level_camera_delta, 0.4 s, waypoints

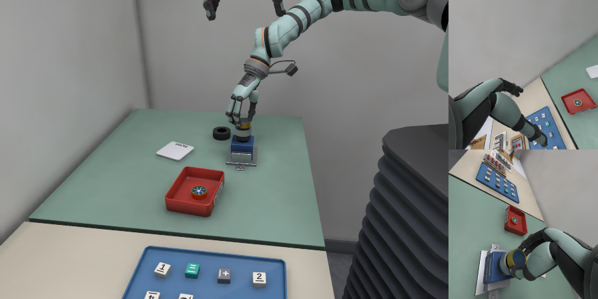R 48 337 745, 0 100 0, -74 0 -67, 29, tips 13 17 104, 18 59 105, 3 58 105. L 31 52 488, 0 100 0, 99 0 13, 81, tips 13 10 103, 18 -89 104, 3 -90 105. Base. Camera 448, 0 49 87, 100 0 0

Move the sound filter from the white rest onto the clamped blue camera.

R499504500500500500486t501517496i499489497m500495499 L500500500 B500500500
